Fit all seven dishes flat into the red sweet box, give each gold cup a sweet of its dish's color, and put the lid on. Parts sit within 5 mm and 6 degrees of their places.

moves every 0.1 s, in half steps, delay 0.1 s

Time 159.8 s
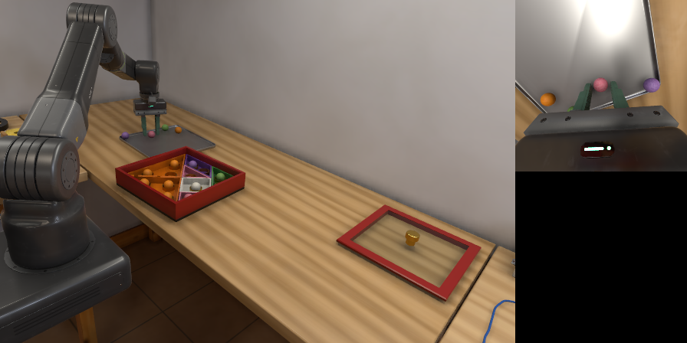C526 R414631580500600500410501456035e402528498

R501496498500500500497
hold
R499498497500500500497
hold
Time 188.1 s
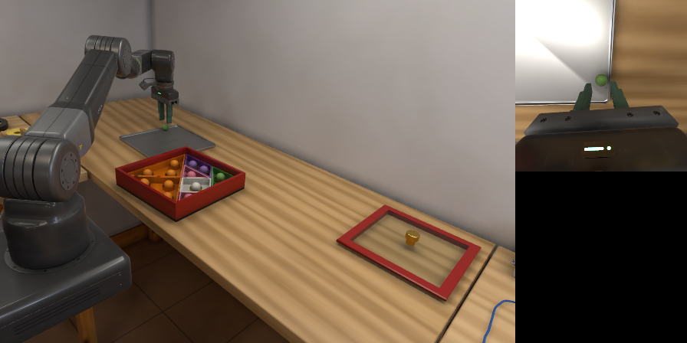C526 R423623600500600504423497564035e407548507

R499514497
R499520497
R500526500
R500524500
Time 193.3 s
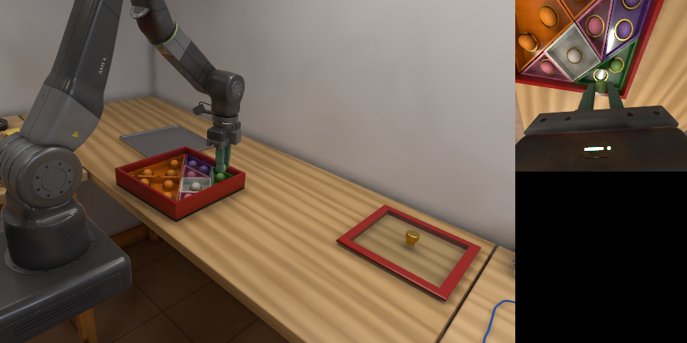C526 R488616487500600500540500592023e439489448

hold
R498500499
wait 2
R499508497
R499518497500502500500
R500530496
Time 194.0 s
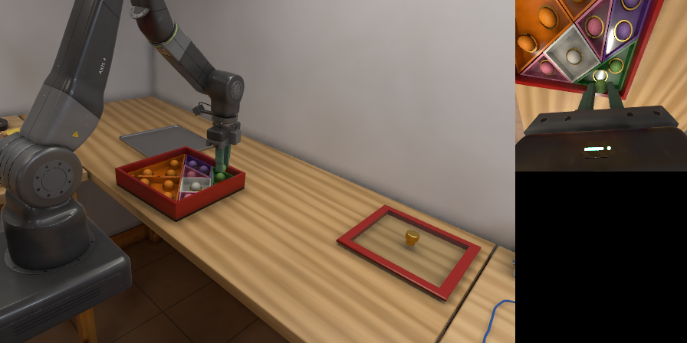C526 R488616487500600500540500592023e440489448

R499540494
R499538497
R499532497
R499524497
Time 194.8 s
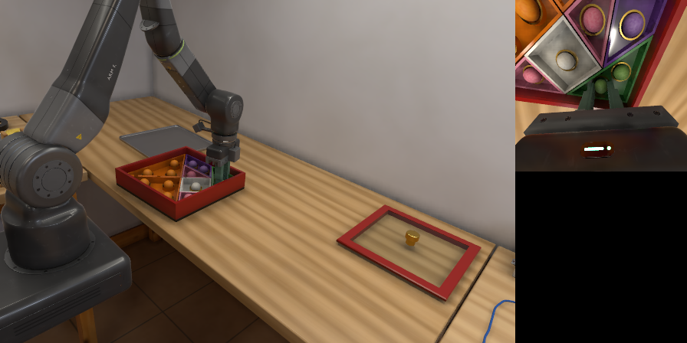C526 R488628487500600500540500591023e445494455

hold
hold
hold
hold
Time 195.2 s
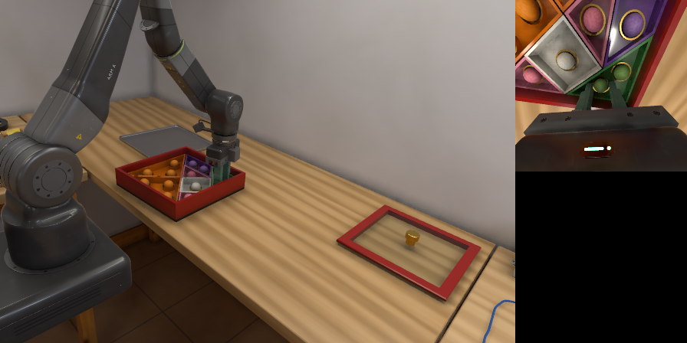C526 R488628487500600500540500591030e445494455

R498488499
R498474499
R499452497
R499434497
R498430499
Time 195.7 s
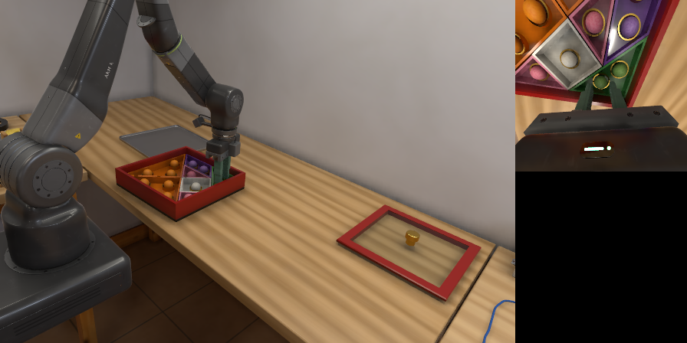C526 R488623487500600500540500591030e442492452

R498436499
R500454500
R499472497
R498486499
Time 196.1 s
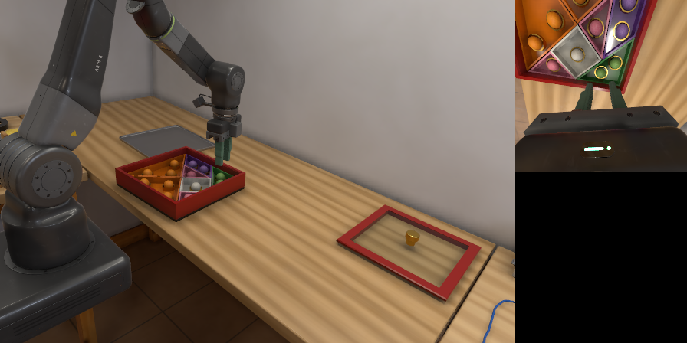C526 R488609487500600500541500591030e437486444

hold
hold
hold
B500496500
B500484500
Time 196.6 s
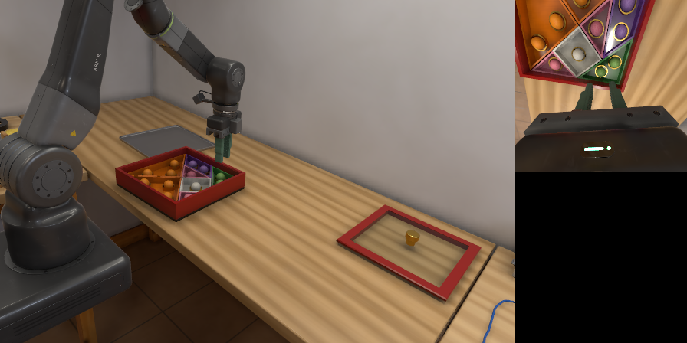C526 R488608487500600500541500591030e436486444

B500469500
B500456500
B500448500
B500447500
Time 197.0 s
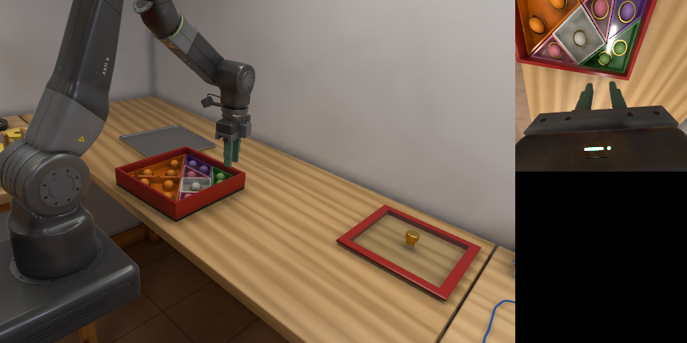C526 R497608479500600500541500591030e445486435

B499453500
B499465500
B500480500
hold
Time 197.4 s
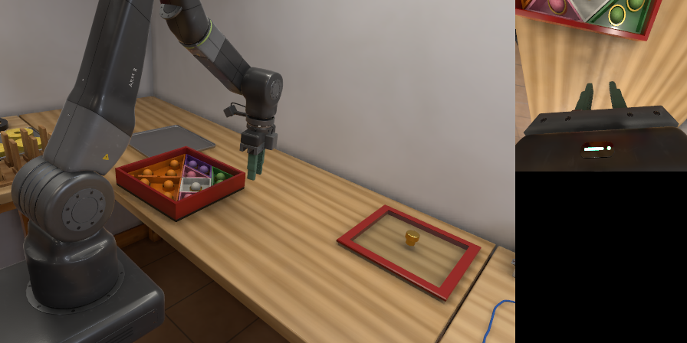C526 R512608464500600500541500591030e459486421

R496500502
hold
hold
hold
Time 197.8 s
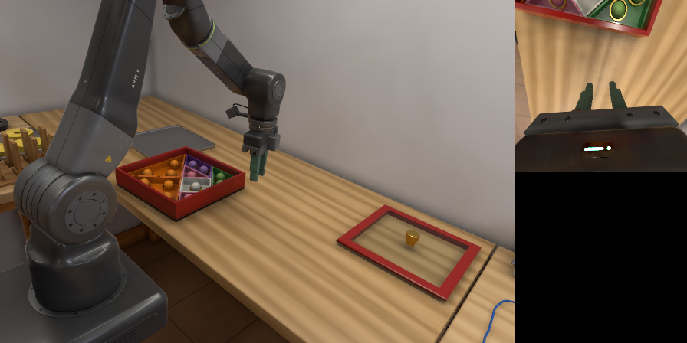C526 R512608463500600500540500591030e461486420

hold
R498498499
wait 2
R510500495500500500516
R525500490
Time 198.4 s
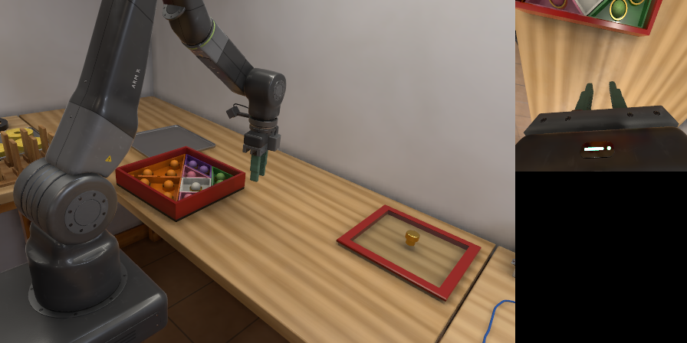C526 R513608463500600500541500591030e461486420

R546502483500498500500
R568504478500494500500
R591504471500490500500
R605506466500484500500
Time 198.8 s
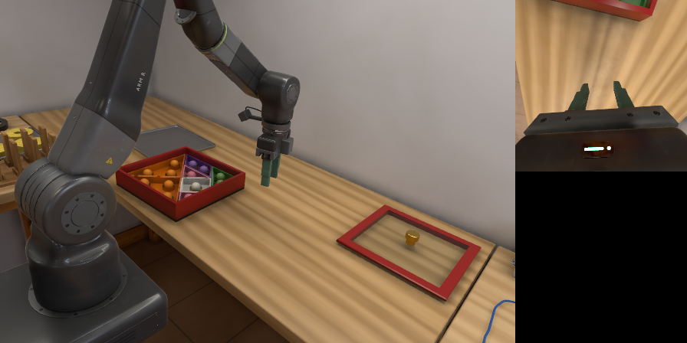C526 R523608460500600500539500592046e467488420

R612506463501482498500
R612506463501480498500
R614506465501480498500
R614506465498480499500
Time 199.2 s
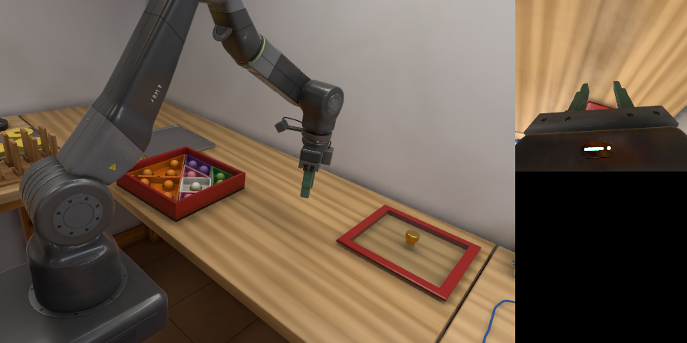C526 R547610452500600500526500597046e481495420

R612506464498480499500
R612506464501480498500
R612506464501480498500
R611506465501480498500
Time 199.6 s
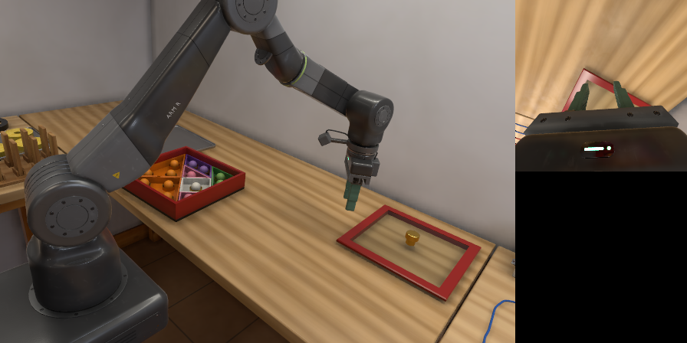C526 R572612444500600500511500599046e497505419

R605510466501484498500
R597512468499488497500
R579518476
R554524484500498500500
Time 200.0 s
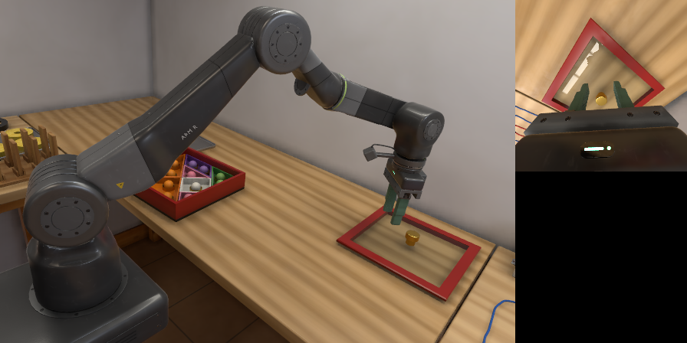C526 R596614436500600500498500600046e512519417

R530522490
R512518496
R501508498499500497500
hold
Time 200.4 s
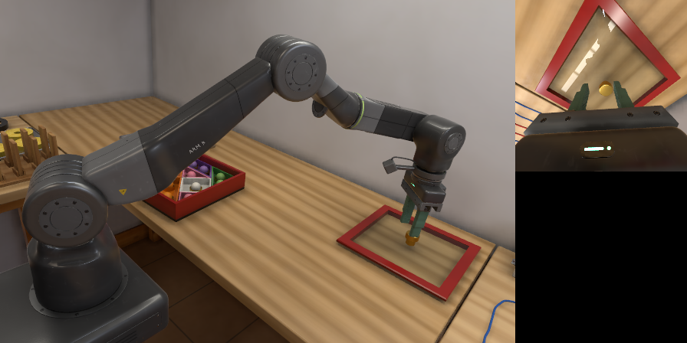C526 R604619433499600500497500600046e519529416

hold
R497498501
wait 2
R494498501
hold
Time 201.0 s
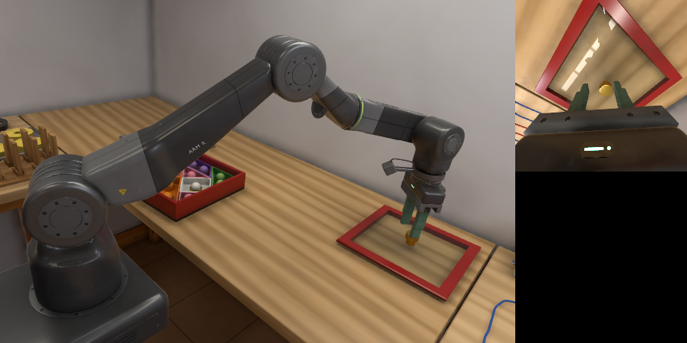C526 R604620433500600500497500600046e519529416

hold
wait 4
R507498504
R515502509
R520512513
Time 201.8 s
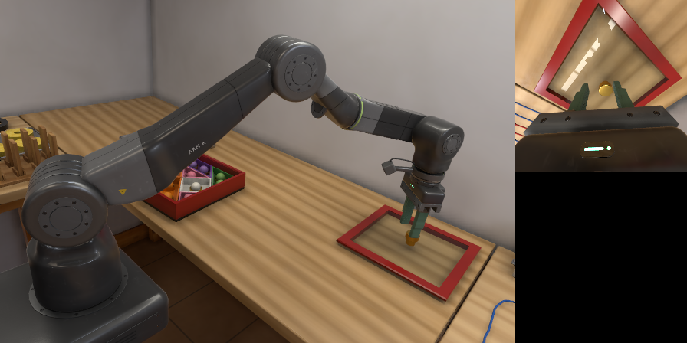C526 R605620434500600500497500600046e519529416

R520520510
R511526505
R502528501
R497524501
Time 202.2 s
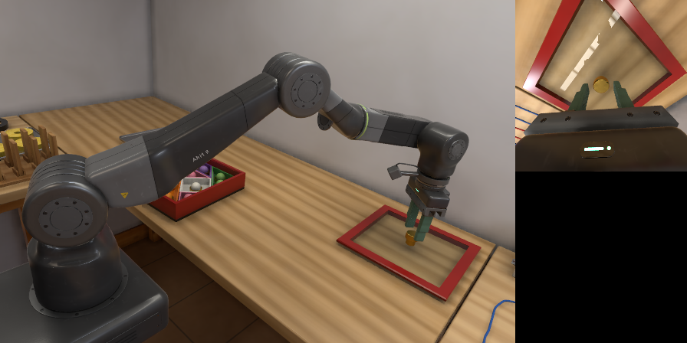C526 R609624436500600500497500600046e523536418

R497518501
R497508501
hold
hold
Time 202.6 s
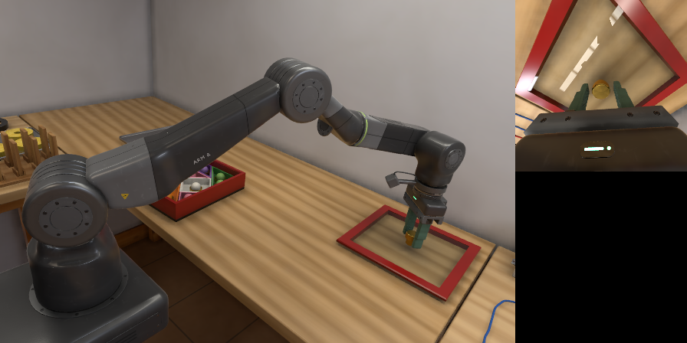C526 R609629436500600500497500600046e523538418

R497498501500500500460
R498498499500500500460
R498498499500500500460
hold
R497498501500500500468
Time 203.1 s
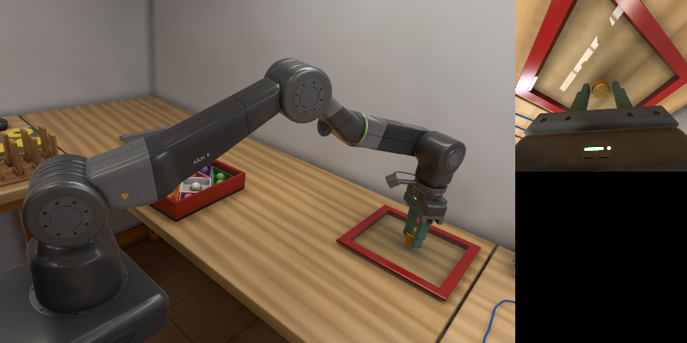C526 R609628436500600500497500600032e524539418

hold
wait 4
R497484501
R497468501
R496440500
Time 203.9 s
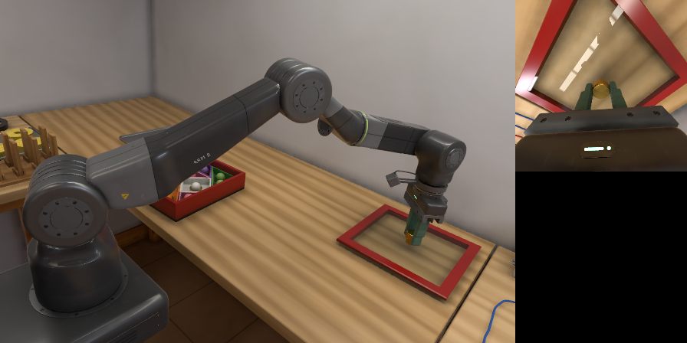C526 R609627436500600500497500600031e524538418

R493418500
R472412506
R447426517
R411452530
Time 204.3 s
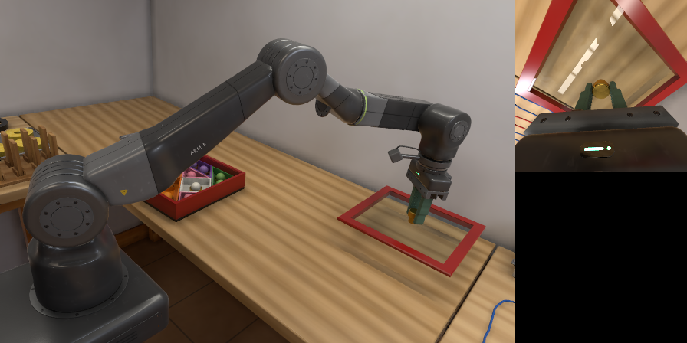C526 R606611437500600500497500600031e519530417

R387476538500498500500
R375490542
R373494541
R374496540499498502500
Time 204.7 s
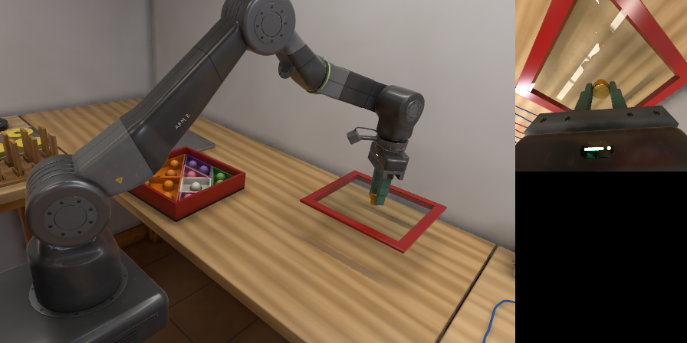C526 R581607446501600500497500600031e503511419

R374494540
R375494543502498501500
R375496543502496501500
R374496540
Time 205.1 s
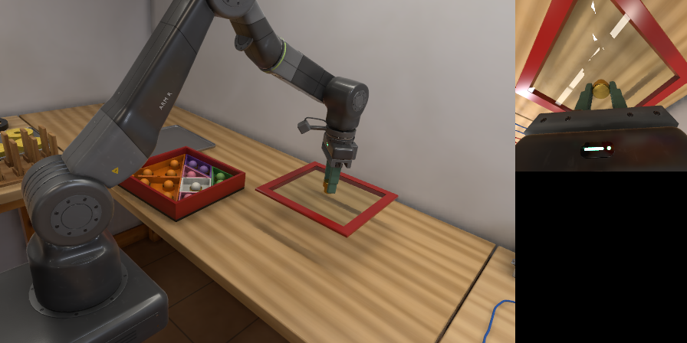C526 R554607456500600500495500600031e486498421

R374496540
R376496541500498500500
R376496541
R376496541499498502500
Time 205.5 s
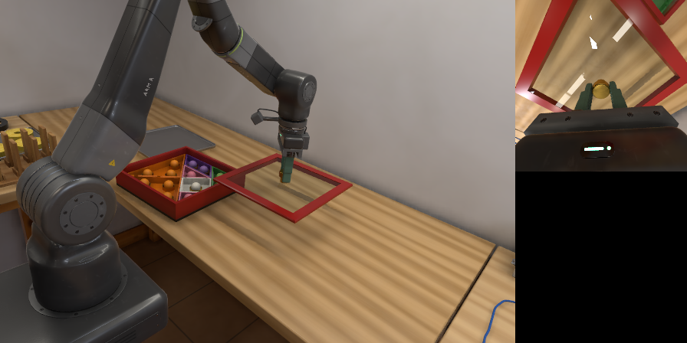C526 R527607465501600500493500600031e470491423

R376496541499496502500
R376496541
R376496541
R376496541502498501500
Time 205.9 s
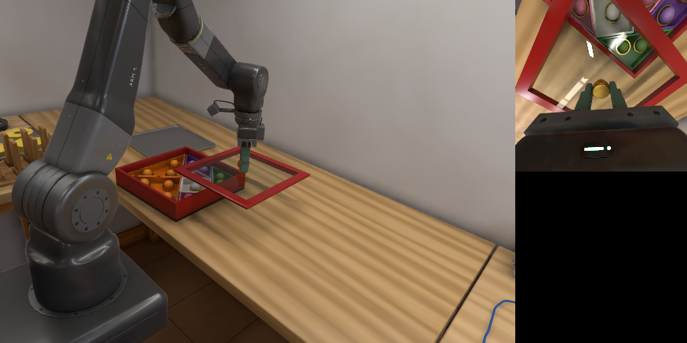C526 R500607475501600500492501600031e456486424

R378498542
R381498540
R387498538499498502500
R403502532
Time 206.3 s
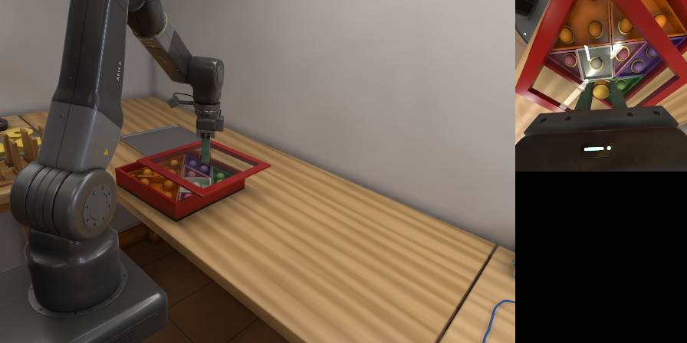C526 R474607485501600500491500600031e444485425

R426508525
R456512515
R479514508
R492508502
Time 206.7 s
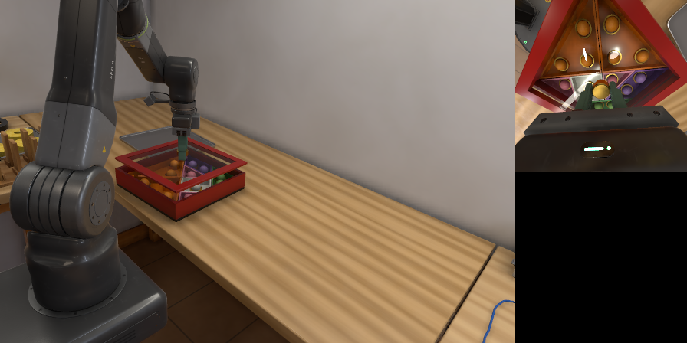C526 R460610490500600499490501600031e437485428

hold
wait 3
R502496497
R505496496
hold
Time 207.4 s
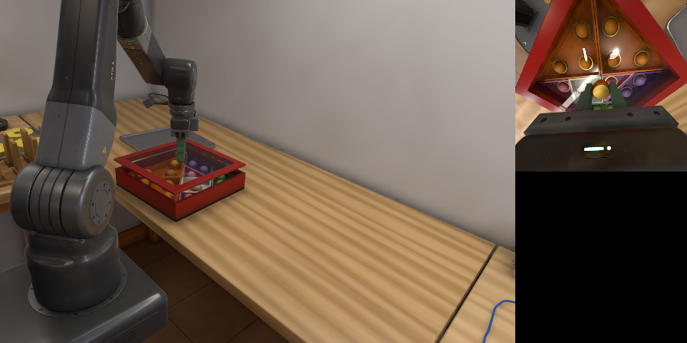C526 R459611490500600499490501600031e437486429

hold
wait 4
R499504497
R499512497
R499516497
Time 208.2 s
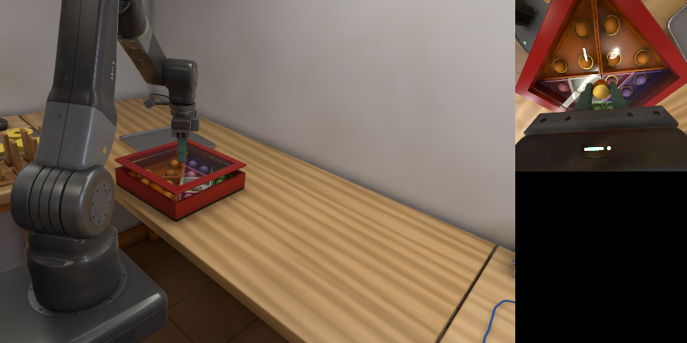C526 R459612490500600500490500600031e437486430

R499516497503498499500
R499514497
R501512498500500500515
R501506498
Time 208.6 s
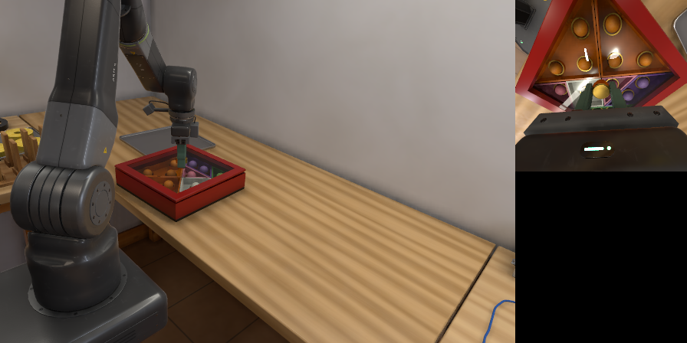C526 R459616490500600501489499599031e437488432

hold
hold
hold
hold
